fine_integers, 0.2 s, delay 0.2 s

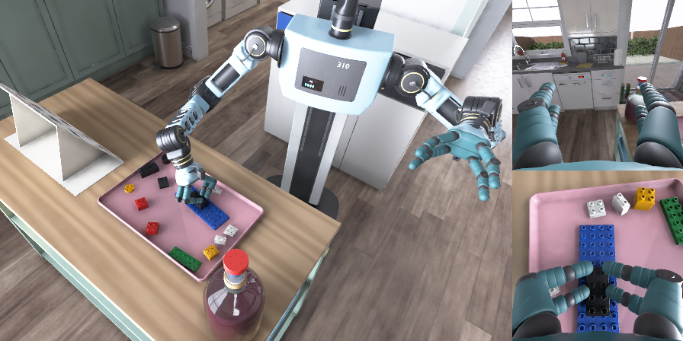R 502 -256 816, 23 50 -83, 91 -41 1, 10, tips 19 -13 107, 19 13 107, -19 18 108, -19 -18 108. L 528 292 1214, 95 -30 -7, -31 -95 -6, 112, tips 19 66 131, 19 -66 131, -19 -66 131, -19 66 131. Base. Camera 1054 50 1660, -65 -17 -74, -32 94 6
50163,-25632,81634,-23011,-14925,-7051,968,1857,-1255,10714,1857,1333,10706,-1857,1802,10844,-1857,-1825,10811,52758,29185,121441,21469,-3943,20166,11170,1859,6612,13103,1857,-6613,13101,-1857,-6613,13101,-1857,6615,13100,0,0,0

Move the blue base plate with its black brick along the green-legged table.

50113,-25511,80312,-22997,-14922,-7071,972,1857,-1317,10725,1857,1323,10713,-1857,1428,10689,-1857,-1495,10637,52784,29218,121429,21486,-3949,20153,11170,1859,6612,13103,1857,-6616,13100,-1857,-6616,13100,-1857,6616,13100,-5,-6,0
